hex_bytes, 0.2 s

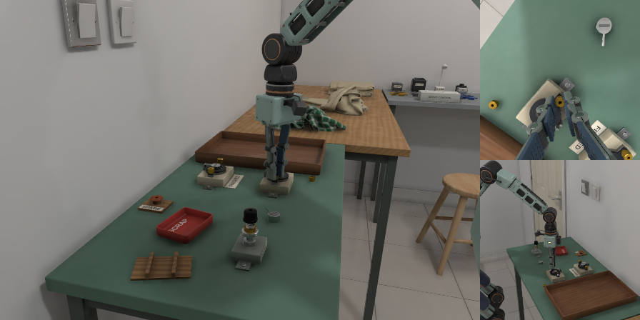R 89 327 847, -1 100 -1, -76 -1 -66, 15. Camera 388, 0 34 94, 100 -1 0

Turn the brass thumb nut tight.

800800800804801D57EF3
